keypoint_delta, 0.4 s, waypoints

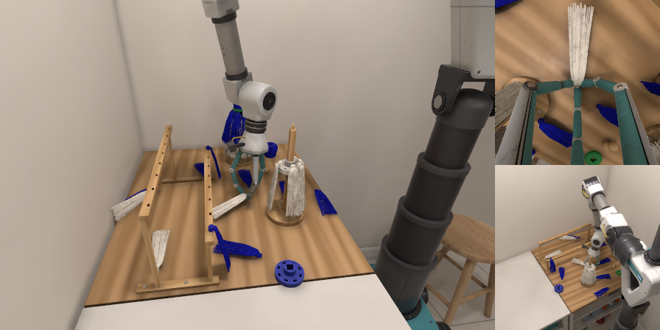R 4 494 693, -9 99 -9, -23 7 97, 8, tips 0 -12 198, 9 6 198, -8 5 198. Base. Camera 518, 0 49 87, 100 -1 0

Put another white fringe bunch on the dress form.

R502483502498500507502499491t500504499i495495498m504498499 B500500500
